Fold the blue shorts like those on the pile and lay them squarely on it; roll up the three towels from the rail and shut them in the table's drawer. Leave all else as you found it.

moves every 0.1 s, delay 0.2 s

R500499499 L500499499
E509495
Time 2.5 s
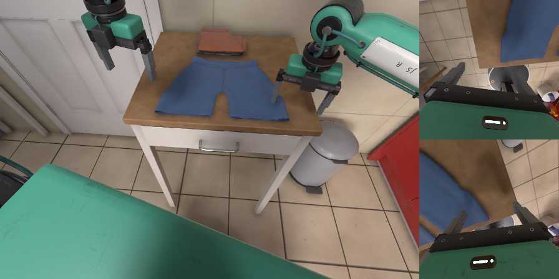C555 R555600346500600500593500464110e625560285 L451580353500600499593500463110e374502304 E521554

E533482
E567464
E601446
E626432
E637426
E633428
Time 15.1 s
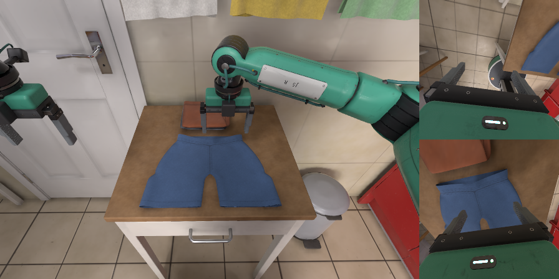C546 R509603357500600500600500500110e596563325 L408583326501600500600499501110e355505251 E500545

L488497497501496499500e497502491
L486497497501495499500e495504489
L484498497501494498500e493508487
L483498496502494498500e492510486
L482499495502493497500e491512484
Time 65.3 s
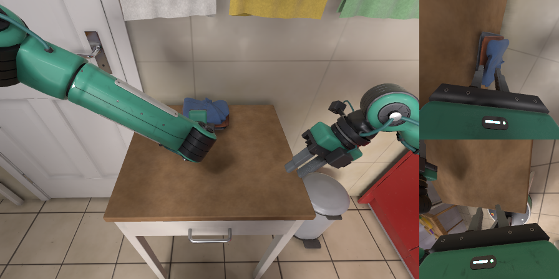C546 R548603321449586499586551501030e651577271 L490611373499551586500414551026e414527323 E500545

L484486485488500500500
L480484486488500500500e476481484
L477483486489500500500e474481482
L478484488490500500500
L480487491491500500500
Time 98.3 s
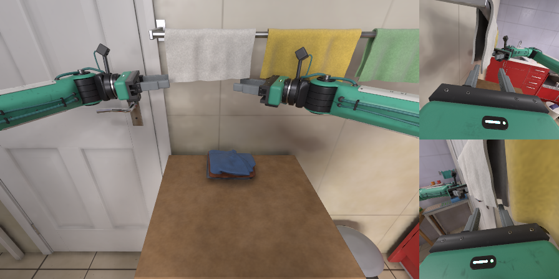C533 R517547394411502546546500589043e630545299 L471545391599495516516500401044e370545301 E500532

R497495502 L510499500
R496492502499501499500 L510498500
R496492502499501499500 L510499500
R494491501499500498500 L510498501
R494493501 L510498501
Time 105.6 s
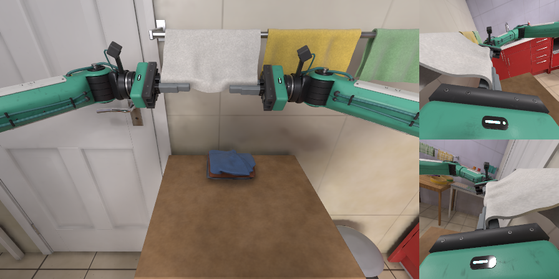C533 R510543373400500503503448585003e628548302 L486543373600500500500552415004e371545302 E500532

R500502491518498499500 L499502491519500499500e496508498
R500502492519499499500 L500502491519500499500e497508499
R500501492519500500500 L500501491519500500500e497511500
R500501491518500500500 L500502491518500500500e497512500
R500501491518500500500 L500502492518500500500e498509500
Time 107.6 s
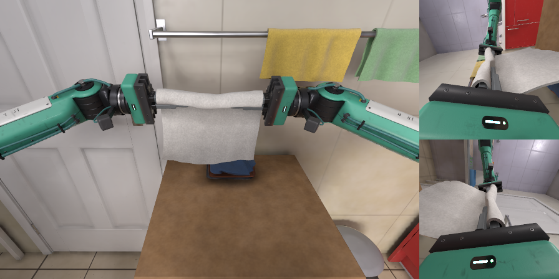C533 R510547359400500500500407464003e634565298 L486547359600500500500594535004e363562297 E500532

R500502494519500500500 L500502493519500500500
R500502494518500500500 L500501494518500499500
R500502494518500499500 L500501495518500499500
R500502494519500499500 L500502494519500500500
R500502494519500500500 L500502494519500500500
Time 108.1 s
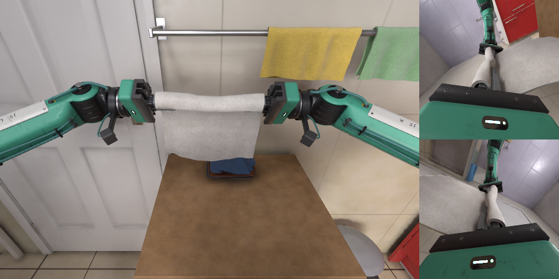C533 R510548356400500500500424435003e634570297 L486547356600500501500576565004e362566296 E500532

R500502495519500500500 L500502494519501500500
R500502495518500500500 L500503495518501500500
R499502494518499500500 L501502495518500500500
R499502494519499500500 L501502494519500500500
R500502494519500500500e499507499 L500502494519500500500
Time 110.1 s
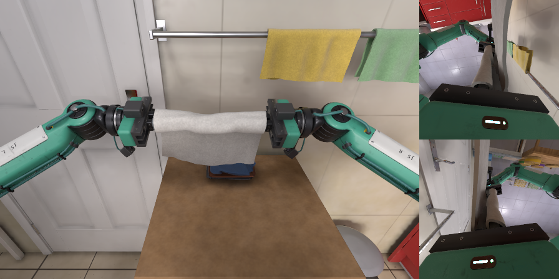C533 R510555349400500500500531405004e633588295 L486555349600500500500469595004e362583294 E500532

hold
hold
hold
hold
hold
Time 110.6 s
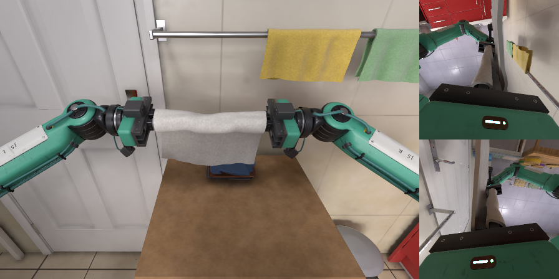C533 R510555349400500500500531405004e633588295 L486555349600500500500469595004e362583294 E500532

hold
hold
hold
hold
hold
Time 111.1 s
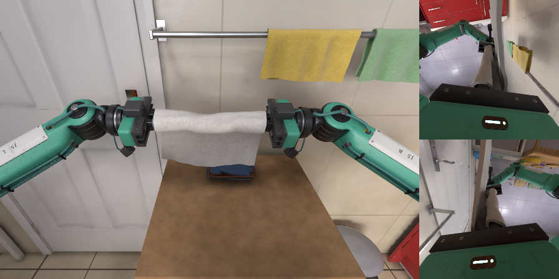C533 R510555349400500500500530405004e633588295 L486555349600500500500469595004e362583294 E500532

hold
hold
hold
hold
hold
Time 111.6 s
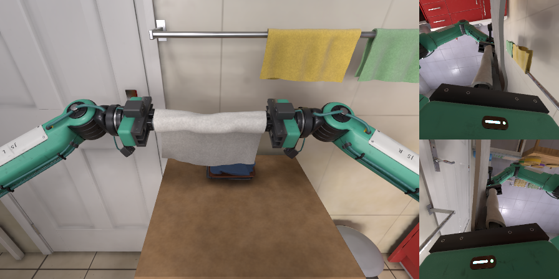C533 R510555349400500500500530405004e633588295 L486555349600500500500469595004e362583294 E500532

hold
hold
hold
B500499500
B500490500
R500499499 B500476500
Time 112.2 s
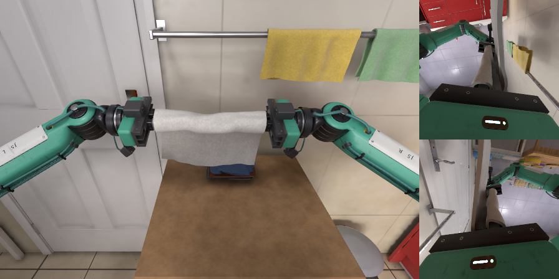C533 R510555349400500500500530405004e633588295 L486555349600500500500469595004e362583294 E500532

B500461500
B500454500
B500456500
B500467500
B500483500
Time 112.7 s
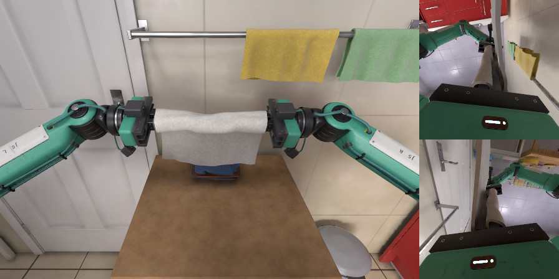C533 R510555350400500500500530405004e630588294 L486554349600501500500469595004e360583294 E500532

hold
hold
hold
hold
hold
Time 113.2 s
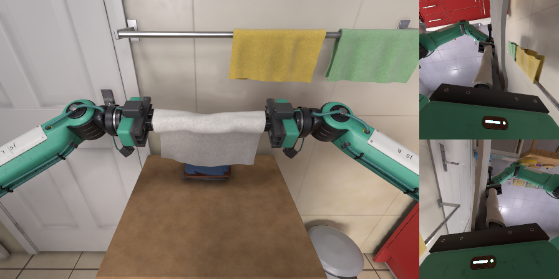C533 R510555349400500500500531405004e634588295 L486555349600500500500469595004e363584294 E500532

hold
hold
hold
hold
hold
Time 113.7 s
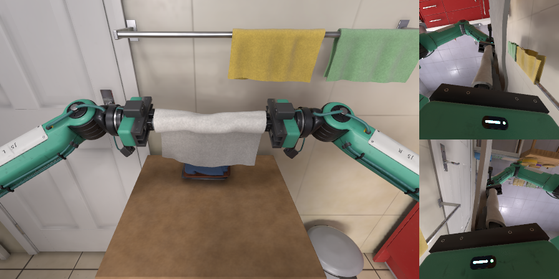C533 R510555350400500500500530405004e633588295 L486555349600500500500469595004e363583294 E500532

hold
hold
hold
hold
hold
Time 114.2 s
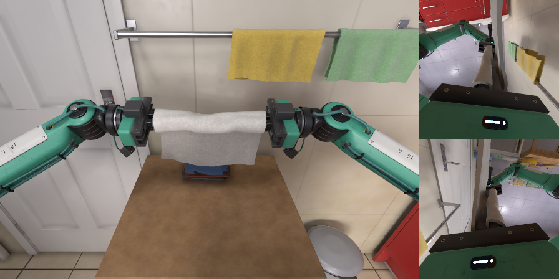C533 R510555350400500500500530405004e633588295 L486555349600500500500469595004e362583294 E500532

hold
R500500497502500500500 L500500497502500500500
R500501495505500500500 L500501495504500500500
R500503492508500500500 L500503492508500500500
R500505488511499500500 L500505488511500499500
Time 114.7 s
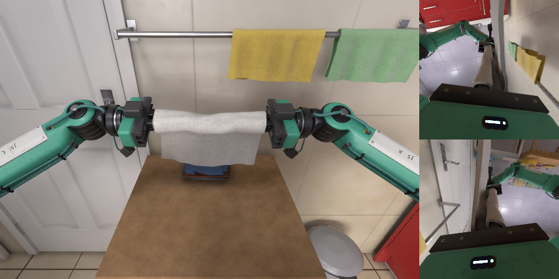C533 R510555349400500500500532405004e633588295 L486555349600500500500468595004e362584294 E500532

R500508485514499500500 L500508485514500499500
R500509484516500499500 L500510484516500500500
R500510484517500499500 L501509485517500500500
R500510484517500500500 L501510485517500500500
R500511485516500500500 L500511485516500500500
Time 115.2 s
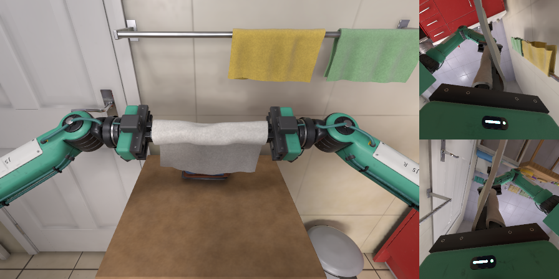C533 R510559343400500500500553415004e635592291 L486559343600500501499447585004e361588291 E500532

R500511485517500500500 L500512485517500500500
R500511485517500500500 L500512485517501500500
R499512485516499500500 L500512486517501500500
R499513486517499500500 L500512486517500500500e498511491
R500513487517500500500 L500513486516500500500e497510490
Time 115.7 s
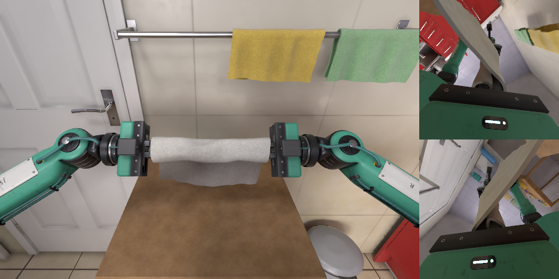C533 R510566335400500500500578437004e636600285 L486566335600500500500422563004e359596285 E500532

R500513486517500500500 L500513486516500500500
R500513486516500499500e502510490 L500513487517500500500
R500514487516500499500e501510490 L500514487517500500500
R500514488517500500500e501512489 L500514488517500500500
R500515487517499500500 L500515488516501500500
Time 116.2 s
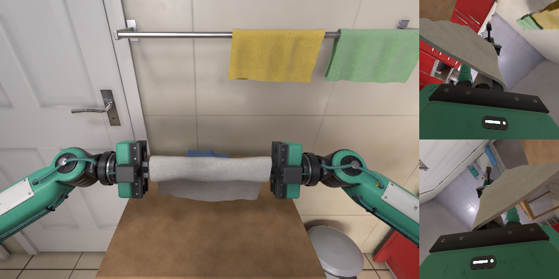C533 R510572329400500500500592461003e637605281 L486572329600500501500408539004e358601281 E500532

R500516487517499499500 L500516487517501500500
R499517487516500499500 L500517486517500500500
R499518486516500499500 L500518486517500501500
R500518486517500499500 L500519487516500502500
R500519487517499498500 L501519488516501502500
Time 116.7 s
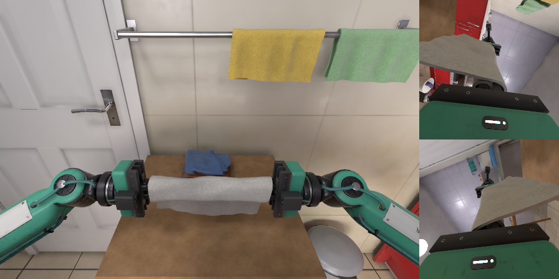C533 R510581323400501500501599490003e638612274 L486581323600500501500400510004e358608274 E500532

R500520488516499498500 L500519488517501502500
R500519489516499498500 L500519489517501502500e500509489
R500519490517499497500 L500519490517500502500
R500519491517499497500 L500519492517501502500e504515488
R500518494517499498500 L500518495517501502500e510522488
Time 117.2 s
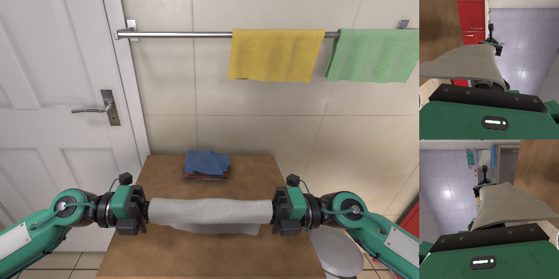C533 R510591317400504500504598520003e637618267 L486591317600504500504402480004e358614268 E500532

R500517496516499498500e494514490 L501517497516501502500e513525488
R500516499512499497500e491516492 L501516499512501502500e513524490
R500516501508499497500e492514494 L500516501509501503500e514522491
R500516503504500497500 L500516503505500503500e513519493
R500515503502500497500 L500515504502500503500e509512496
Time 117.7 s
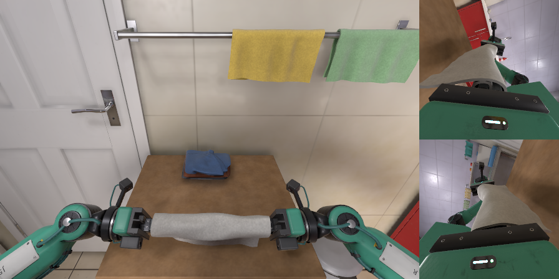C533 R510602315400509500508589546003e634626260 L486602315600509500507411454004e364627260 E500532

R500514505501500497500 L500514505500500503500e504505500
R500514506500500497500 L500513506500500503500
R500513506500500497500 L500512506500500503500
R500512507500500497500e494506502 L500512507500500503500
R500510507500500497500e492508502 L500511507500500503500
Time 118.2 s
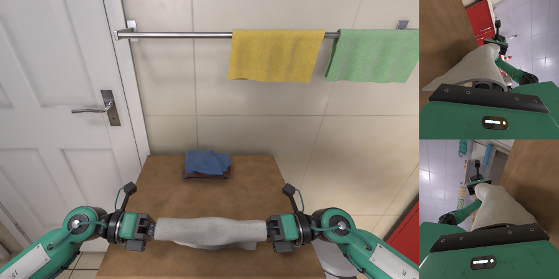C533 R510610318401514500512587547003e633627261 L486610318599514500512412453004e366630260 E500532

R500509508e492509502 L500510508e506506503
R500509508500501498500e492508502 L500508508501499502500e510509502
R500509509500500497500e490509502 L500508509501499502500e511510502
R500508511e488510503 L500508511500500503500e512509504
R500508512500500498500e487511504 L500508513500500502500e514511505
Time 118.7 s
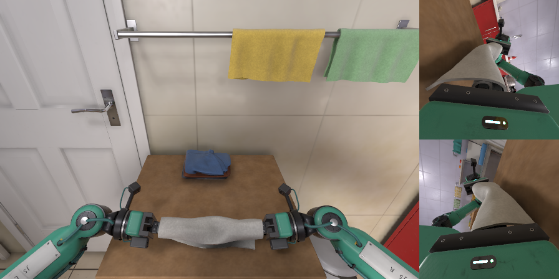C533 R510615323402518500516587547003e629632261 L486615323598518500516413453004e370633261 E500532

R500507513e486512504 L500507514501500502500e515511506
R500506514500500498500e484512505 L500506513501500502500e516512506
R500506515501500498500e482512506 L500505515e518512506
R500506515e481513506 L500505516500500502500e520513506
R500504514500501498500e482512505 L501504514e520512507
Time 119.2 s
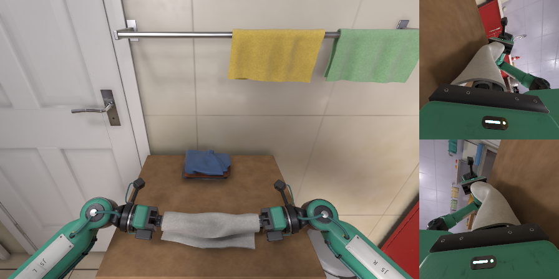C533 R510619331402521499518586547003e621638264 L486619331598521500518414453004e378639263 E500532

R500503513e483510505 L501502512e518510506
R500501509e486508504 L500501509e514508504
R500501505e490506503 L499500506500499501500e510505503
R500500502e495503502 L500500502
Re497501502
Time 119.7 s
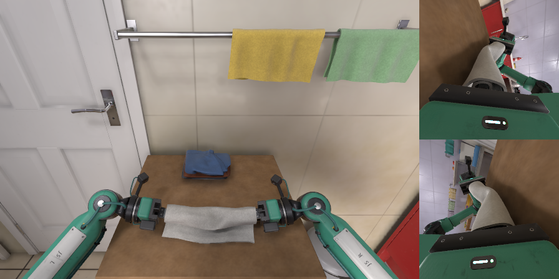C533 R510621337403522500520586547003e613643265 L486621336598522500520414453004e386644265 E500532

hold
hold
E500502
E500518
E500543
E500566
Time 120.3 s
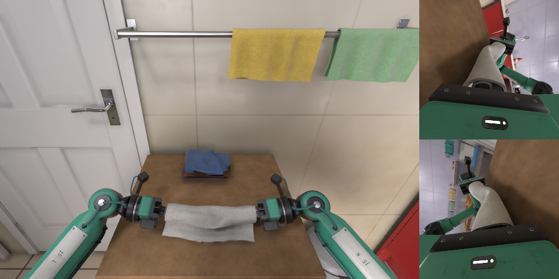C534 R510621337403522500520586547003e613643265 L486621337597523500520414454004e386643266 E500533

E500569
E500551
hold
hold
hold
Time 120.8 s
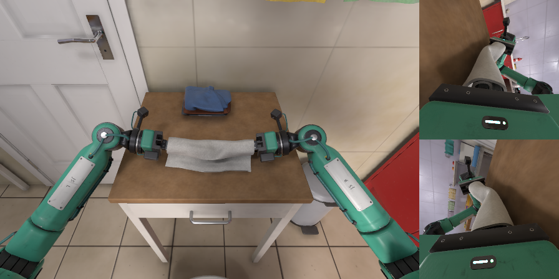C550 R510614339403522500520586547003e613636268 L486614339597523500520414454004e386637268 E500549

hold
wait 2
L500499499501500500510
L500499499501500500505
hold
hold
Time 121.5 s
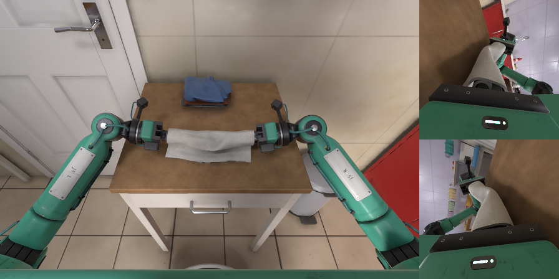C551 R510614340403522500520586547003e613636268 L486614339597523500520414453013e386636268 E500550

hold
L499499499
L498499500e503502500
L496499500e504503499
L495499499499500500500e504503498
L493499498e503502497
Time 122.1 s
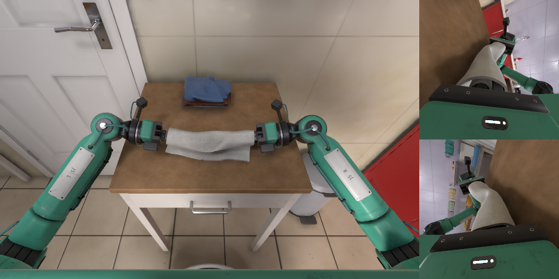C551 R510614340403522500520586547003e613636268 L485614340597522501520414453008e387637268 E500550

L490499499e502503496
L488500499499500500500e502503495
L485500500e502503494
L483499499499500500500e502503494
L481499499498500500500e501503494
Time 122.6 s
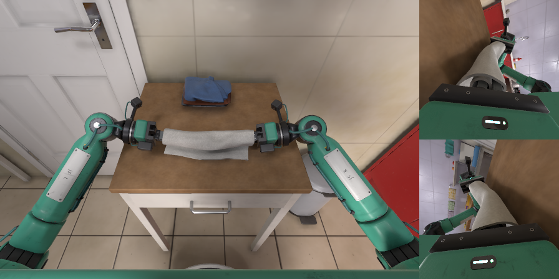C551 R510614340403522500520586547003e613636268 L481614339597522500520413454008e387638265 E500550

L479499499498499500500e500503494
L478499499498499500500e499502494
L478499499498500500500e499502494
L481499499498500500500e499501496
L486499499e499500497
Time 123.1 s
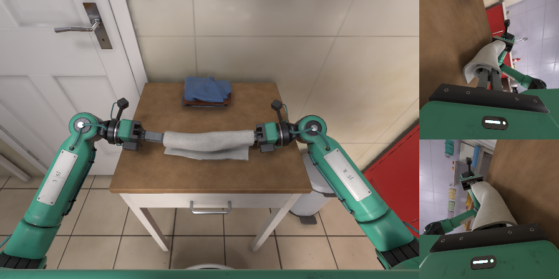C551 R510614340403522500520586547003e613636268 L470614339597522501521412458008e387640261 E500550

L490499499e499500499
hold
hold
hold
hold
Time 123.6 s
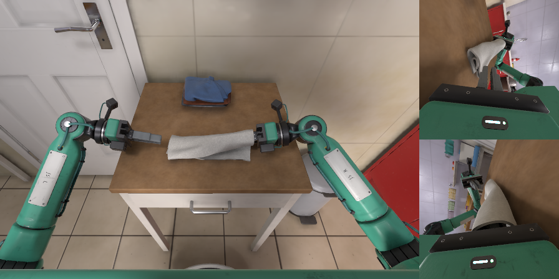C551 R510614340403522500520586547003e613636268 L464614339597522500520411459008e387640260 E500550

hold
hold
L501499500
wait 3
R500497500493501500500
R500494502486503501500
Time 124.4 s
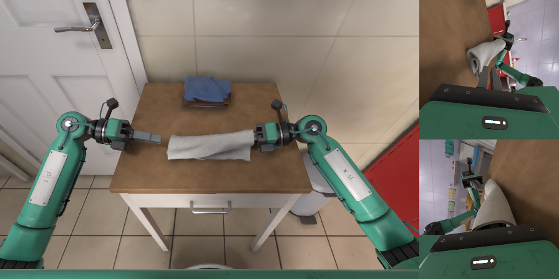C551 R510614340403522500520586547003e613636268 L464614340597522500520411459008e387640260 E500550

R500493503483504502500
R500493502483504502500
R500493502483504502500
R500493503482504502500
R500494503482503502500
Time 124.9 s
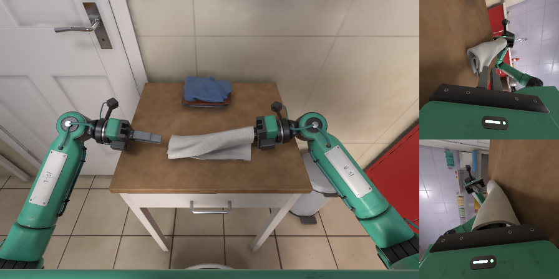C551 R510611341402520500520595522003e613635270 L464614340597522500520411459008e387640260 E500550

R500494502483503501500
R500494502483503501500
R500493503482504502500
R500494503482503502500
R500494503483503502500
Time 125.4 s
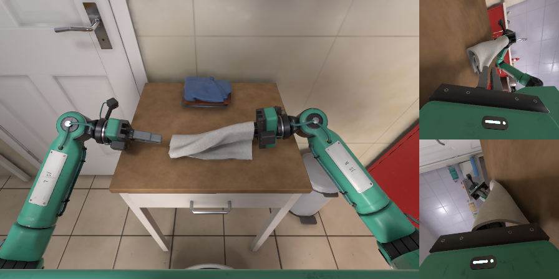C551 R510608343401517500517598486003e614633272 L464614340597522500520411459008e387640260 E500550

R500495503483503501500
R500494503482503501500
R500494503482503502500
R500494503482503502500
R500495503482503501500
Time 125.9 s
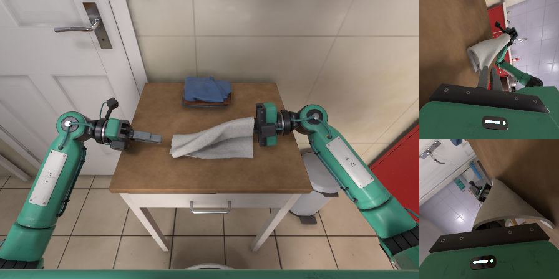C551 R510606345401515499514590458003e615631274 L464614340597522500520411459008e387640260 E500550

R500495503483502501500
R500495503483502501500
R500495504482503501500
R500495504482503501500
R500495503482502502500
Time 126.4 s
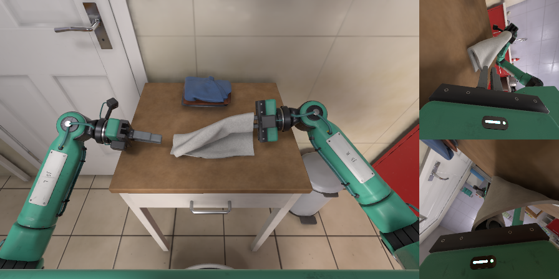C551 R509603347401513500509569428003e616629277 L464614340597522500520411459008e387640260 E500550

R500496503483502502500
R500496503482502501500
R501496504482502501500
R501496504482502501500
R500496504482502501500
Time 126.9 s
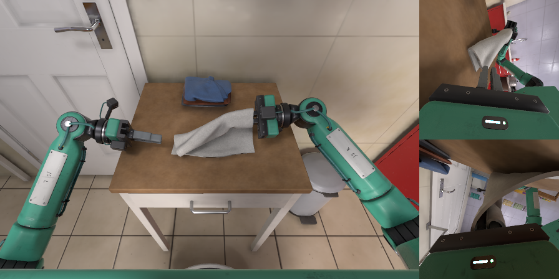C551 R509602349401511499506545411003e617627279 L464614340597522500520411459008e387640260 E500550

R500496504482502500500
R500496504482502501500
R500496504482502501500
R500496504482502501500
R500496504483502501500
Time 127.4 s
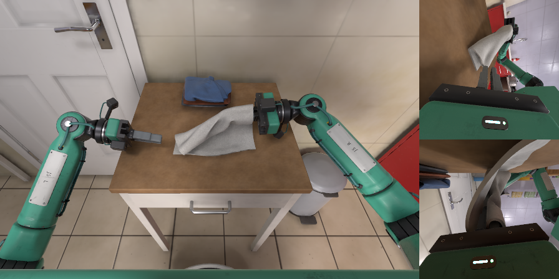C551 R509600352400509499502510401003e618624282 L464614339597522500520411459008e387640260 E500550

R500497503482502501500
R501497504482501501500
R501496504482501501500
R500496504482502500500
R500496504482502500500
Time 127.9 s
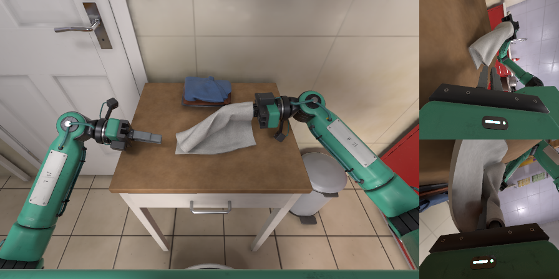C551 R510598355400507499499478402003e619621284 L464614339597522500520411459008e387640260 E500550

R500496505482501501500
R500497505482501501500
R500497505482502501500
R501496504482502501500
R500497504482501501500
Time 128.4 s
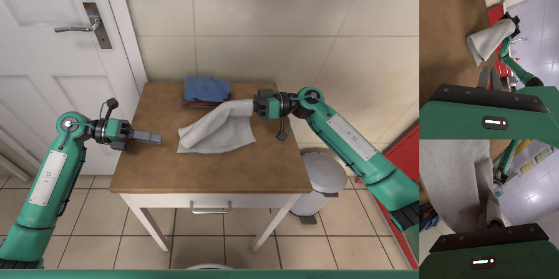C551 R510597358400506499497447415003e620618286 L464614339597522500520411459008e387640260 E500550

R500497505482501501500
R500497505483501500500
R501497505482501500500
R501497505482501501500
R501497505482501501500
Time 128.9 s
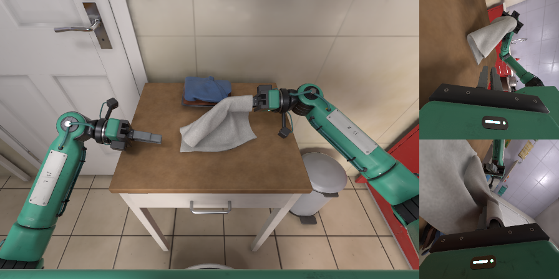C551 R509596360400505499496425434003e621615289 L464614339597522500520411459008e387640260 E500550

R500497505482501500500
R500497505482501500500
R500497505482501501500
R501498505482501501500
R501498505482501500500
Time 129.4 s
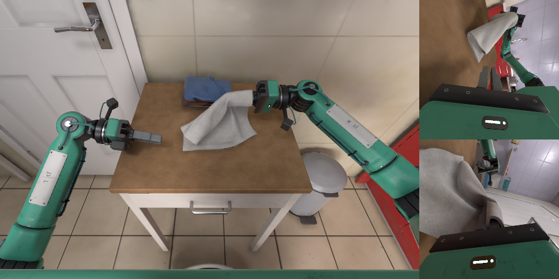C551 R510595363400504499496407463003e621612291 L464614339597522500520411459008e387640260 E500550

R501497505482501500500
R500497505482501500500
R500498506482501500500
R500498506482501500500
R500498505482501501500
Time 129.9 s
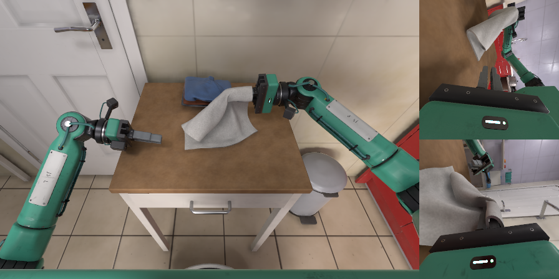C551 R510594367400504499496400495003e622608294 L464614339597522500520411459008e387640260 E500550

R501498505482501501500
R501498506482501500500
R501498506483501500500
R500499503489500500500
hold
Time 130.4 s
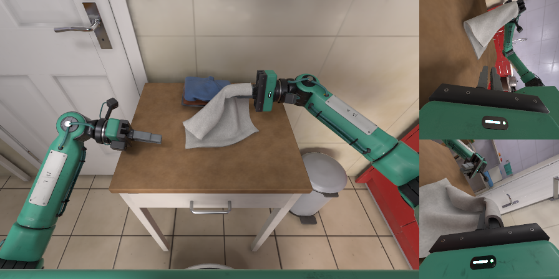C551 R510594370400503500497404528003e622605296 L464614339597522500520411459008e387640260 E500550

hold
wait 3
L500497499494498501497
L501495499487497502500
L501494500485496503500
L501494500485496503500
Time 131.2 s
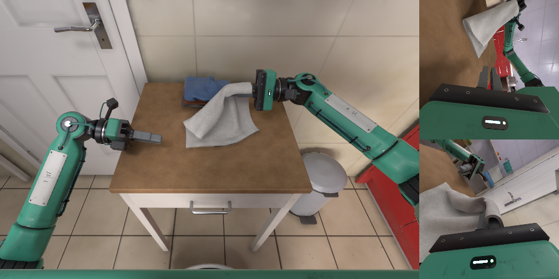C551 R510594371400503499497406534003e622604297 L464613339597523501522409465000e386639260 E500550

L501494499485496503500
L502494499485496503500
L502494500485496503500
L502495500485495503500
L502496500485495503500
